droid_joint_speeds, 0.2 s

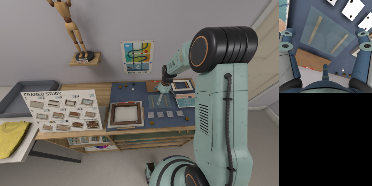R joints 0 36 104 1 35 -91, 491 1 86, -1 1 -100, 0 100 1, 142, tips 0 -88 143, 76 44 143, -76 44 144. Torso joints 312. Base. Camera 43 205 737, 61 -4 -79, -7 -100 0

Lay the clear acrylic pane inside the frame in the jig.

[0.05, 0.11, -0.02, 0.01, -0.09, -0.06, 0.00, 0.000, 0.000, 0.000, 0.000, 0.000, 0.000, 0.000, 0.000, 0.000, 0.000, 0.000, 0.000, 0.00]
